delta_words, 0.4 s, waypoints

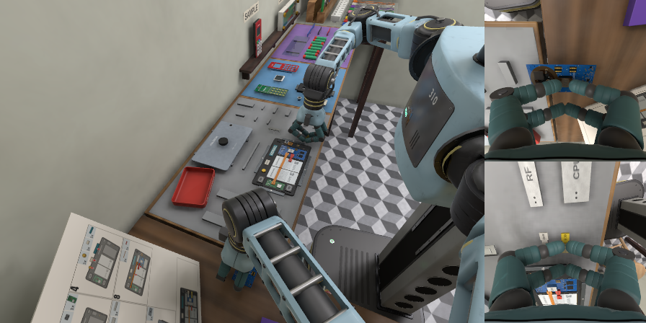R 184 588 636, -4 100 -8, 88 0 -47, 0, tips 19 -8 110, 19 8 110, -19 7 109, -19 -7 109. L -36 555 217, -13 99 5, -41 -1 -91, 8, tips 19 12 109, 19 -12 109, -19 -6 107, -19 6 107. Base. Camera 586, -4 73 68, 100 5 0

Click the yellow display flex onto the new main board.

R right 0 close 1t500504496i500494495m500496496r500504496 L right 0 close 8t500495497i500506496m500504497r500496497 B500500500
